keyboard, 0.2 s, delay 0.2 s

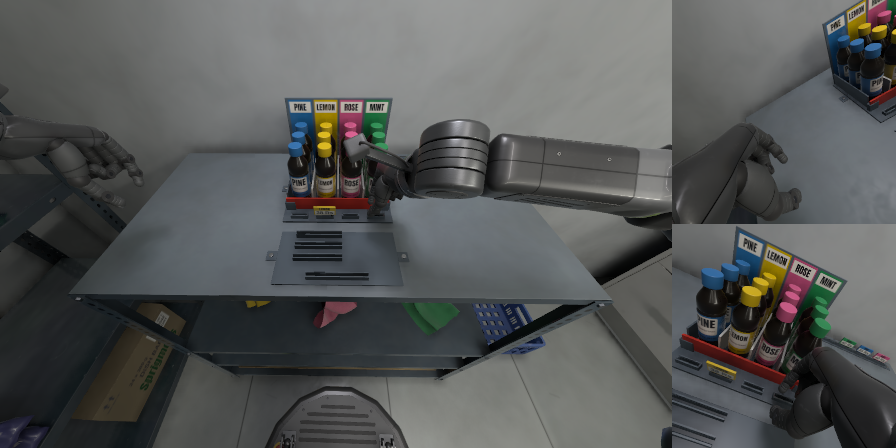R 73 314 338, -25 96 9, 10 -7 99, 9, tips 15 30 124, 15 64 125, 6 44 70, -10 41 64, -21 39 58. L -348 235 293, 17 98 0, -1 0 -100, 22, tips 15 -21 124, 15 -73 126, 6 -43 74, -10 -40 66, -22 -39 59. Base. Head 2 40. Camera 1291, 0 74 67, 100 0 0

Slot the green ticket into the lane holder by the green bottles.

R> d31 f2 w45 l4 x1 middle 0 0 1 L> x1
